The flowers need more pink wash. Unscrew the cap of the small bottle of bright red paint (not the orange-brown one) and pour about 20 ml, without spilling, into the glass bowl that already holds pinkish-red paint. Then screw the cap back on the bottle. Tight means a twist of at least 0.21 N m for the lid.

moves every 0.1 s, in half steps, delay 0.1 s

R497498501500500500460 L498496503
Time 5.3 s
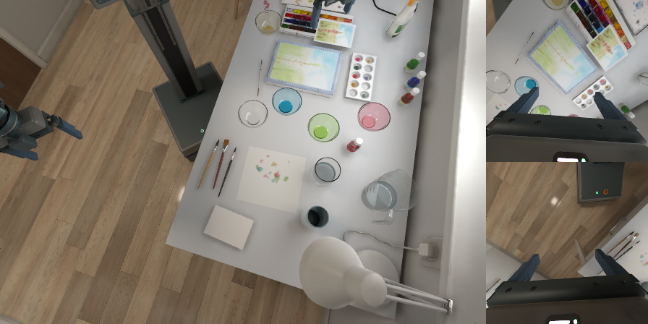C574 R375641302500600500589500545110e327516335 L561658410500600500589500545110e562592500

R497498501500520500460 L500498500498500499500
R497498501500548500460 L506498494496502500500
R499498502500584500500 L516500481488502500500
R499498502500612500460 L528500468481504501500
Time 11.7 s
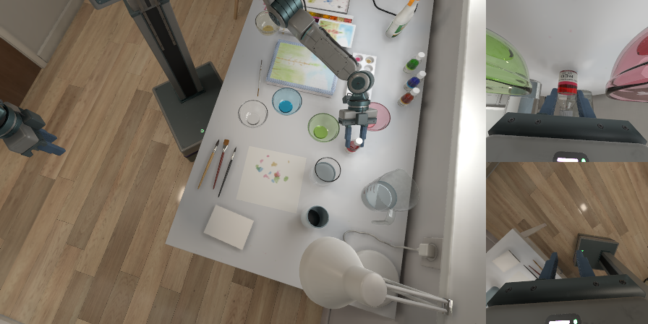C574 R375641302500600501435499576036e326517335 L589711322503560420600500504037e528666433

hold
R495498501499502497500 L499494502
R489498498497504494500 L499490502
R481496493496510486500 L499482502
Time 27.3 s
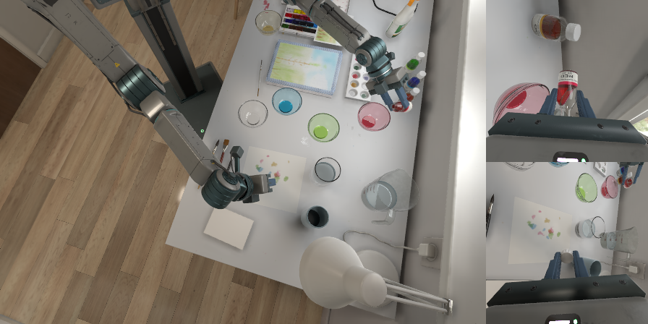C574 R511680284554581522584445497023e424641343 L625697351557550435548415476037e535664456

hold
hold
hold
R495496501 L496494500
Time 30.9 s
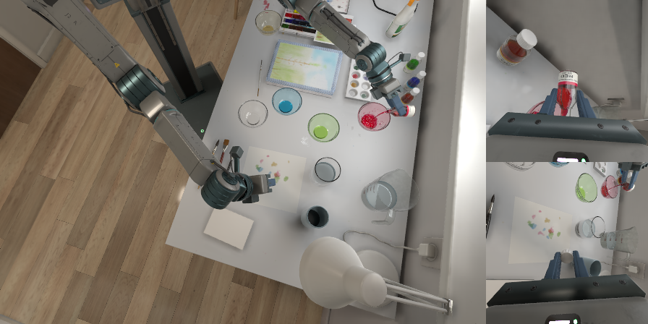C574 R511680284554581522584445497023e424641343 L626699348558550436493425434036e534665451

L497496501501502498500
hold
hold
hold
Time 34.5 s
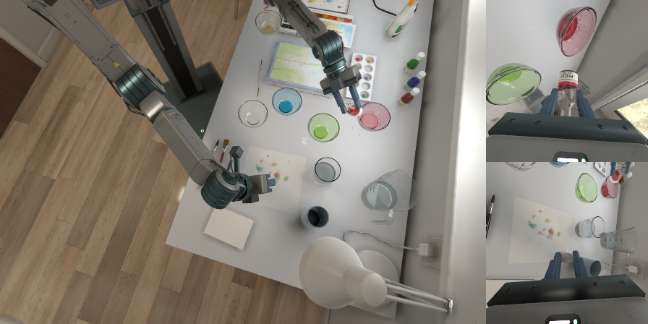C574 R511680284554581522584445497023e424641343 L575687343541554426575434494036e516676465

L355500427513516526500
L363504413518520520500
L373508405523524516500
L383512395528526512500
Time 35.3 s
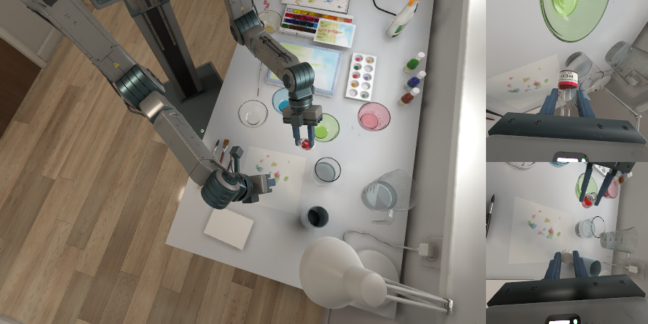C574 R511680284554581522584445497023e424641343 L538692312514576437580454462036e491680423

L419508385523518504500
L425504398519514504500
L431500411513510501500
L441494431509506501500
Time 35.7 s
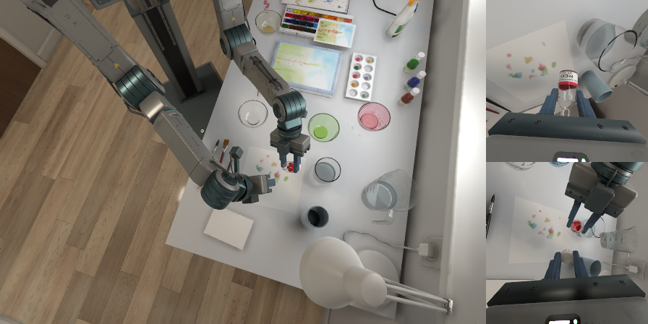C574 R511680284554581522584445497023e424642343 L526694295507583445578461451036e484672404

L447492448506504501500
L459492467
L470492480
L483492490
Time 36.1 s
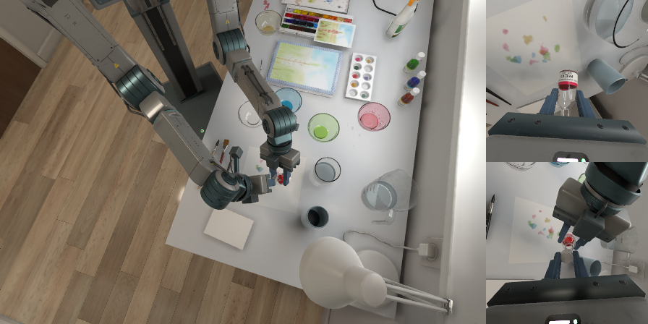C574 R511680284554581522584445497023e424642343 L519693287506585447577462448036e480668397

L491494495
hold
hold
hold
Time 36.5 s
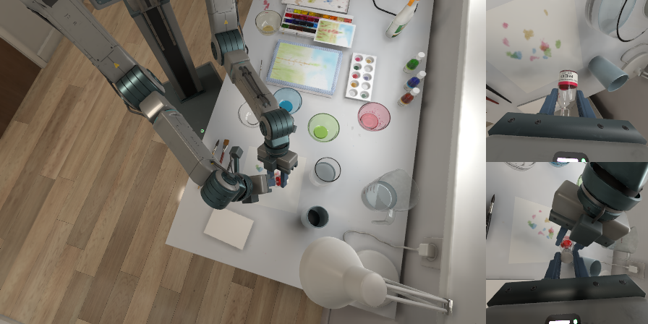C574 R511680284554581522584445497023e424642343 L518693287506585447577463448036e479667397

hold
hold
hold
L501498503
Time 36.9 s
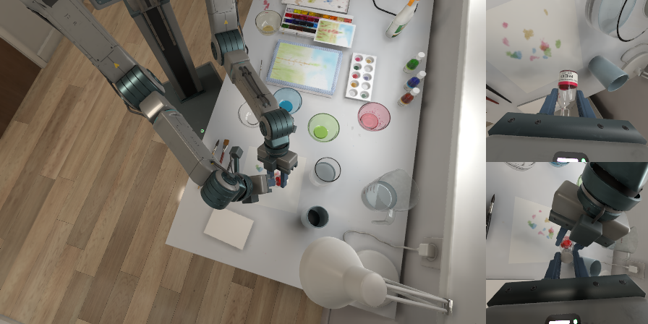C574 R511680284554581522584445497023e424641343 L518693287506585447577463448036e479667397

hold
hold
R501502503506498490500
R503508502514496480500
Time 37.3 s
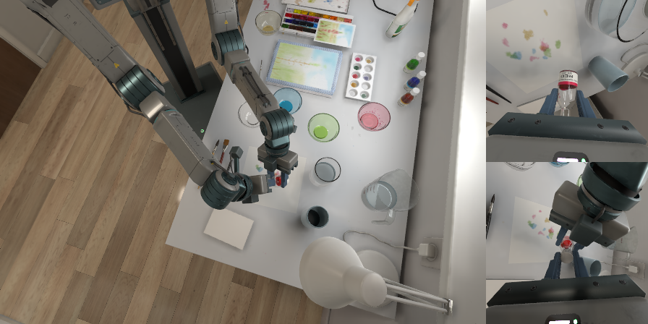C574 R511680284555581523583445497023e424642343 L518693287506585447577463448036e480668397

R504512500519494472500
R503512499522494471500
R503510502516496477500
R502506504511498485500
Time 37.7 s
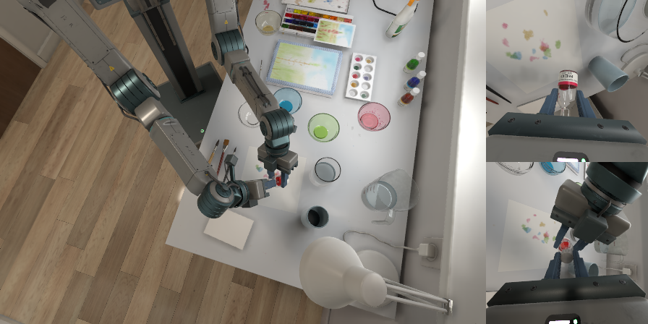C574 R512683284564569533575434493023e421640338 L518693287506585447577463448036e480668397

R505500507
R507496511
R507494511496500502500
R507494511493502508500
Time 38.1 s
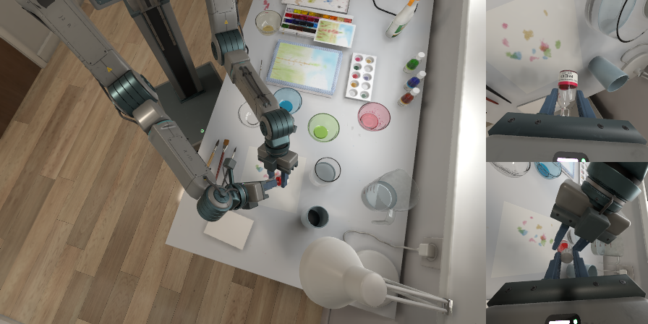C574 R513683285566567534573432492023e421639338 L518693287506585447577462448036e480668397

R507496508488504516500
R505498507483504520500
R503502506482504522500
R502504504483504520500
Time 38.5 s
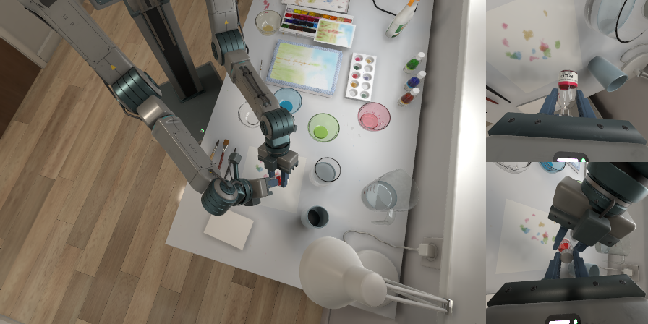C574 R514684285560575528579438495023e423640340 L518693287506585447577462449036e480668397

R501504503489504515500
R499504502
hold
hold
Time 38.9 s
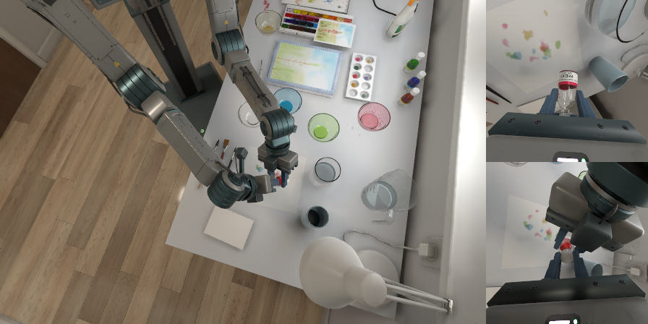C574 R514685285555581522583444497023e425640343 L518693287506585447577462448036e480668397

hold
hold
hold
hold
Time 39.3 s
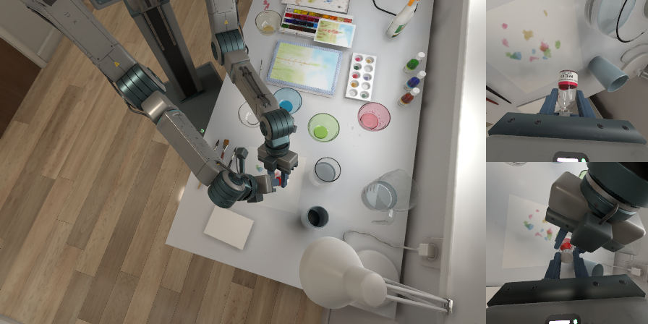C574 R514685285554581522583445497023e425640343 L518693287506585447577462448036e479668397

R501498503
hold
hold
hold
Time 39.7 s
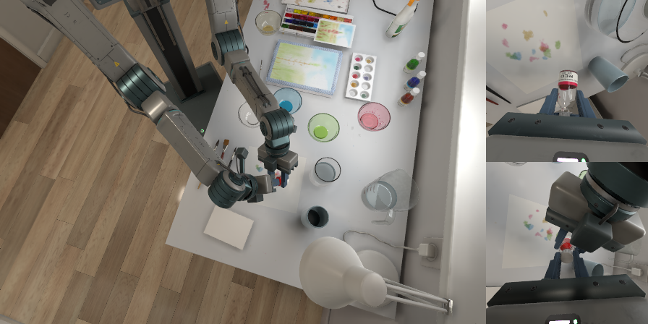C574 R514685285554581522583445497023e425640343 L518693287506585447577462448036e480668397

R498496503511518504504
R498496503524538510500
R498498503544566516500
R501498503559588523500
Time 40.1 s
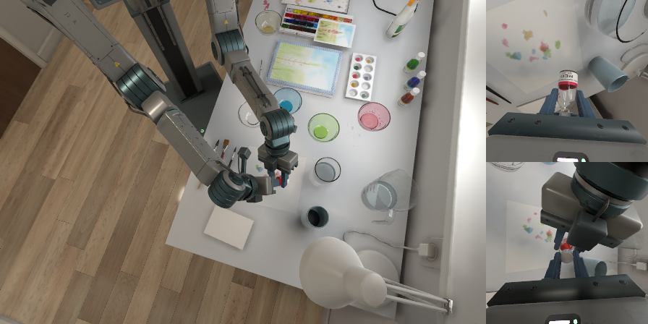C574 R514685285554581522584450478023e425640343 L518693287506585447577462448036e480668397

R501498503570602527500
R501496503573610529500
R499496502575614530500
R499496502577616531500
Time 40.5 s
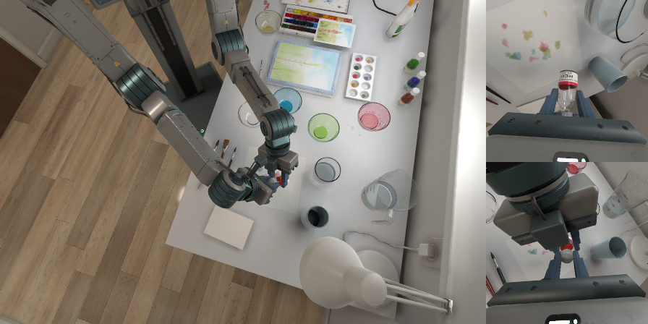C574 R514685285554581522559482422023e425640343 L519693287506585447577462449036e480667397

R501496503577616531500
R501496503577616531500
R499498502577614531500
R500498500575614530500
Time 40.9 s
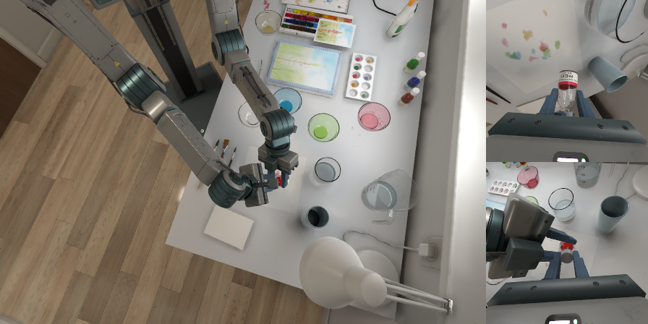C574 R514685286554581523501526403023e426640343 L519693286506585447577463449036e480667397

R500498500577614531500
R500496500576616533500
R500496500576616533500
R500496500576616533500
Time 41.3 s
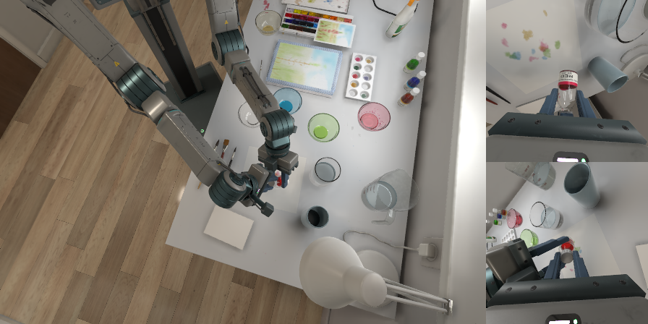C574 R514686286554581523442555440023e426639343 L519693286506585447577463449036e480667396

R500496500574616532500
R498498499574616532500
R498498499574616532500
R498498499577616531500
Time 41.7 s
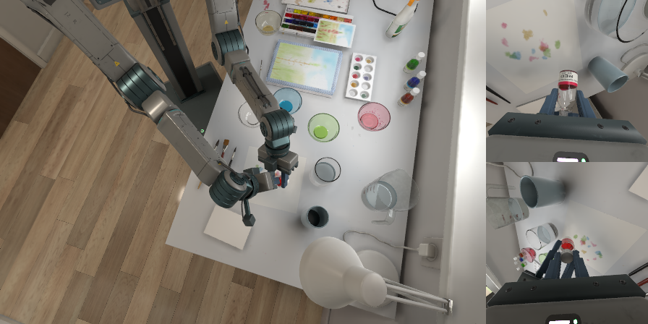C574 R514685286554581523416555500023e426639343 L518693286506585447577463449036e480667396

R498498499577616531500
R498498499577616531500
R498498499576614533500
R498498499576614533500
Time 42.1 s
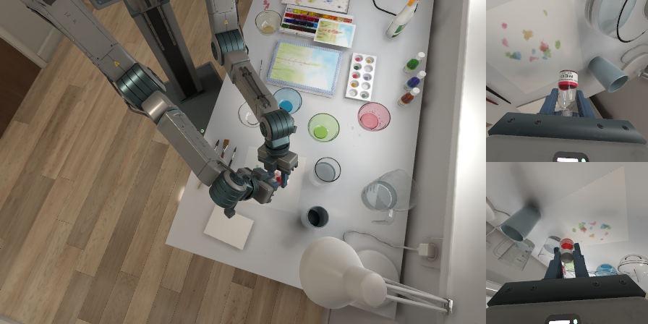C574 R514686286554581523432526568023e426639343 L518693286506585447577462448036e480667396

R497498501576616533500
R497498501574612532500
R497498501566598527500
R497498501552578521500
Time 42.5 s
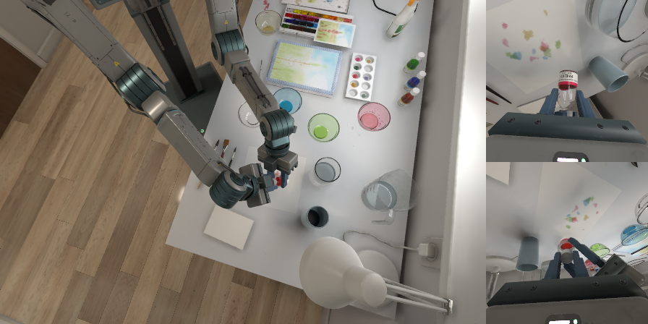C574 R515686286554581523490478597023e426639342 L518693287506585447577463448036e480667397

R497498501534552513500
hold
hold
hold
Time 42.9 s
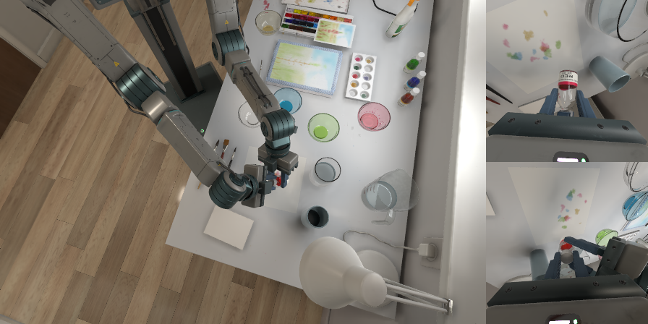C574 R514686286554581523512465593023e426639342 L518693287505585448577464447036e480667396

hold
hold
R497498501502502501515
hold
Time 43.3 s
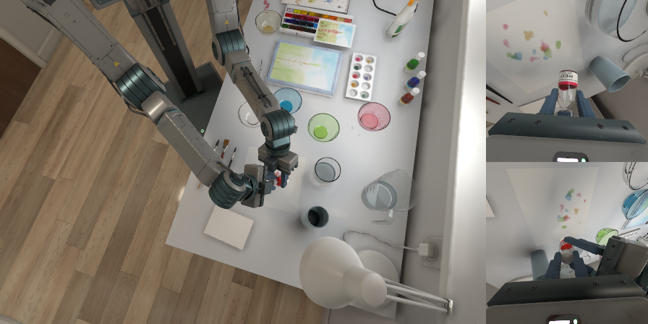C574 R514686286554581523512465593023e426639342 L518693287505585448577464447036e480667396

hold
hold
R498496503500502500500
R498496503
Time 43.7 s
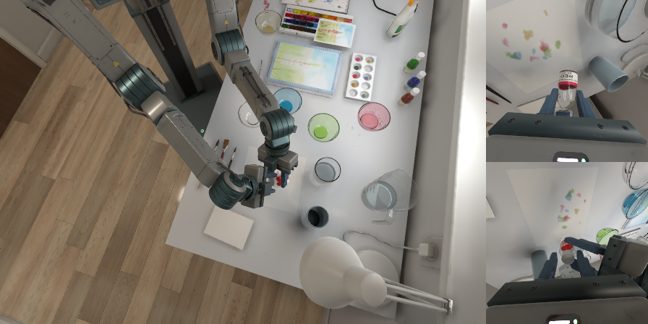C574 R514686285554581523513464592038e426639342 L518693287506585447577462448036e479668397

R498496503
R493488500
R485480498 L499496502
R469468494 L506496506
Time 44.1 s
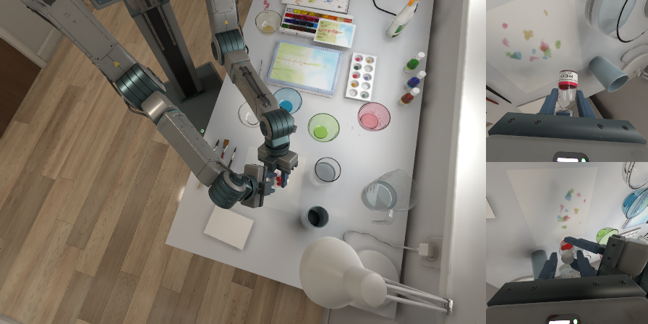C574 R514685285554581523514464592038e425640343 L518693287506585447577463448036e480668397

R455458490 L514498513
R443456487 L527500525497498501500
R435458488 L540500539495494504500
R434466489 L547496558490486508500
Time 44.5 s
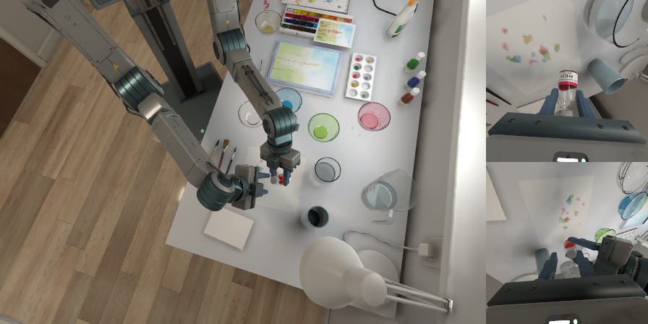C574 R506679283555581523514465593038e422644343 L522693290506584446578463450036e482669399

R440474493 L552488574486480513500
R452482495 L550484585482472519500
R467488497 L547478590477468524500
R481492501 L542474587475468527500
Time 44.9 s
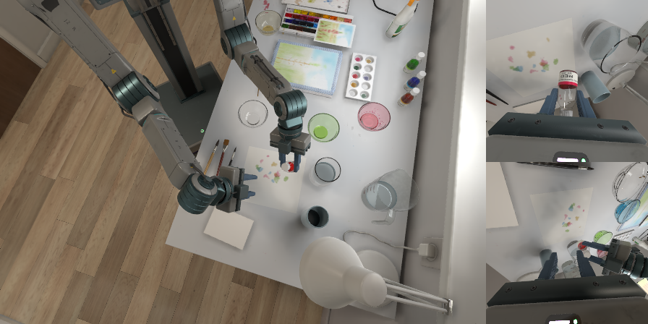C574 R498676282555581523514465592038e417648343 L530692302506580440587466464036e488675412

R490496501 L541472584475468527500
L541470580476468530500
L546470576476470530500
L553468572475470532500
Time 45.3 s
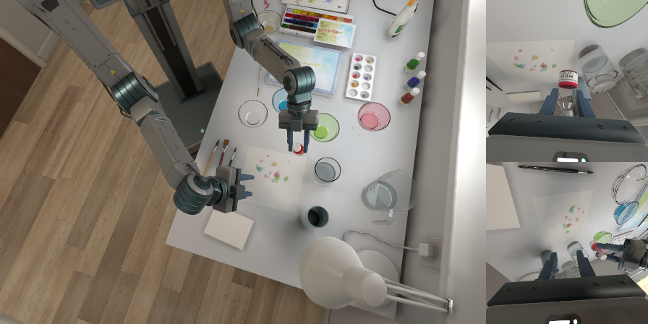C574 R497676282554581523514464592038e417648343 L537688314506572431596477484036e496680428

L564468570475472534500
L582466566476474533500
L601468561479478532500
L620474549485486521500
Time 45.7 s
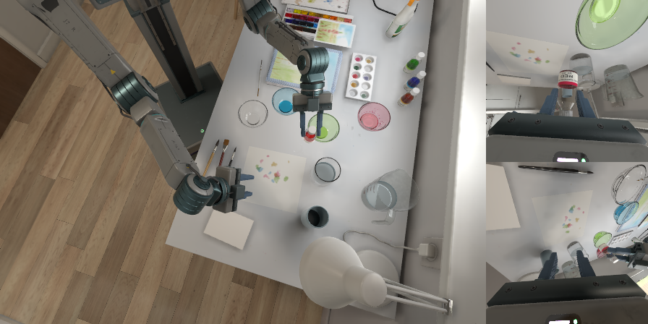C574 R497676282554581523513464592038e417648343 L549683325504563423600494501036e510678445

L631484533490494513500
L637500511
L636520494
L624544478
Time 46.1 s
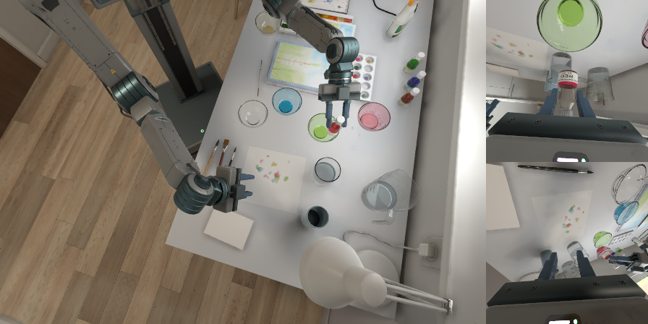C574 R497676282554581523514465592038e417648343 L570683328502560420600500503036e526670449

L608566473
L582584471
L558594476498498499500
L533592482
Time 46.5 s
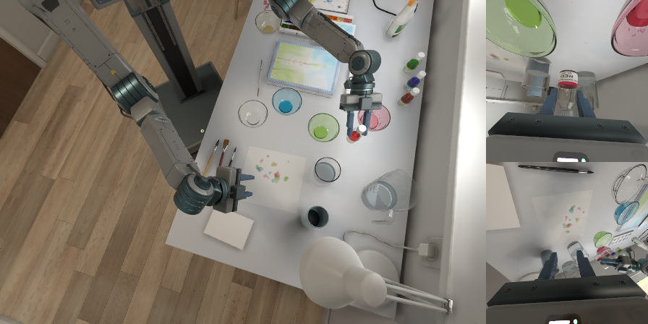C574 R497676282554581523514464592038e417648343 L586695323503560420600500503036e530666440

L518584489
L508570493
L502558497
L498542499
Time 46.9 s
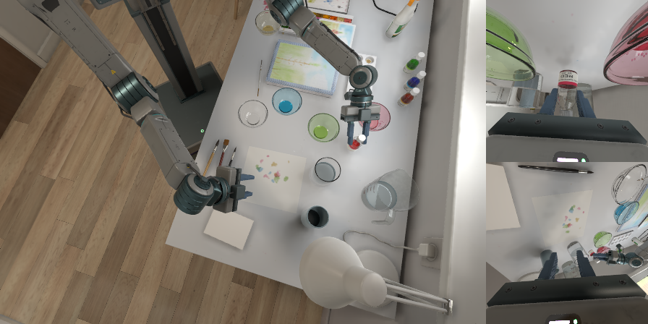C574 R497676282554581523514464592038e417648343 L589707322503559419600500504036e529666436

L497528501
hold
L497504501
hold
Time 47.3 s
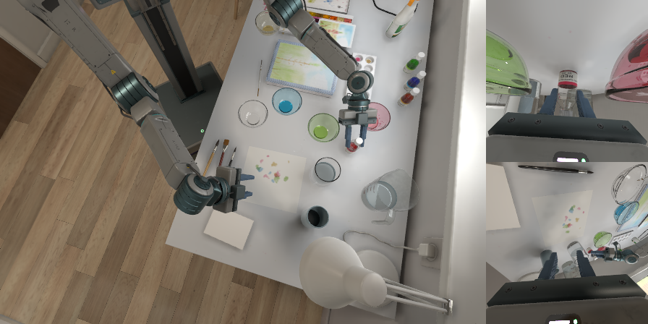C574 R497676282554581523514464592038e417648343 L589711322503559419600500504036e528666434

hold
hold
hold
hold
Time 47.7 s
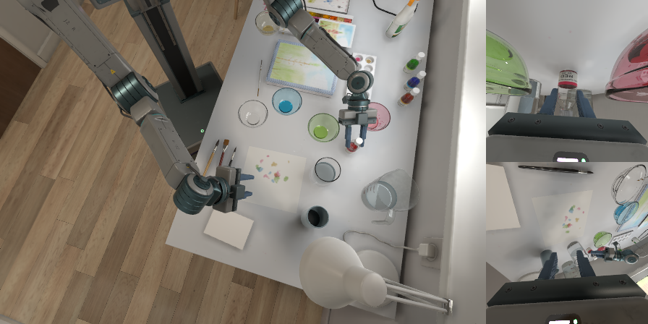C574 R497676282554581523514464592038e417648343 L589711322503559419600500504036e528666434

R498498499
hold
hold
hold
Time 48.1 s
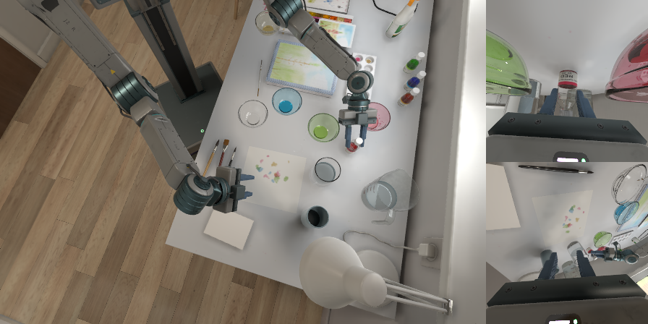C574 R497676282554581523513464592038e417648343 L589711322503559419600500504036e528666434

L497500501502500501514
hold
hold
hold
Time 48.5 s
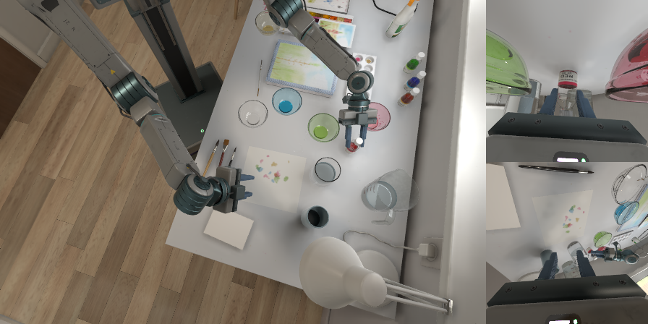C574 R497676282554581523514464592038e417648343 L589712322503560420600500504041e528666434

hold
hold
L496494502
L497488505
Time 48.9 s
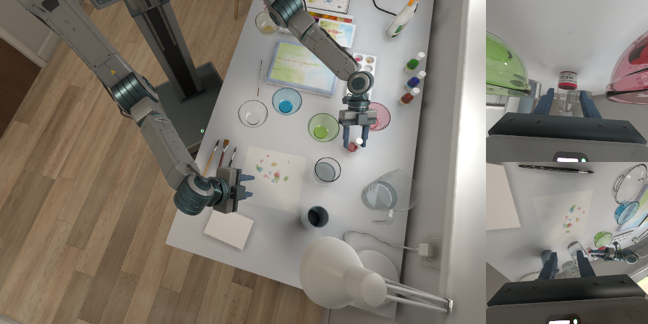C574 R497676281554581523514464592038e417648343 L589712322503560420600500504050e528666433

L498480508
L498464515
L498448524
L496436535
